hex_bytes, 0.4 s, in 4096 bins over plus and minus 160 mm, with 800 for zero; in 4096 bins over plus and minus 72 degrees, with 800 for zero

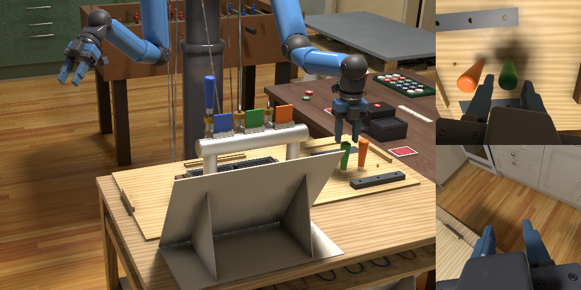R -443 546 1684, -33 64 -69, -90 0 43, 42. L 396 708 1631, 0 100 0, -99 0 -12, 43. Base. Camera 838, 0 41 91, 100 -1 0

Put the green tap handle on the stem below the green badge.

8008008008008008008EE7FF806A238008008008C3800800800
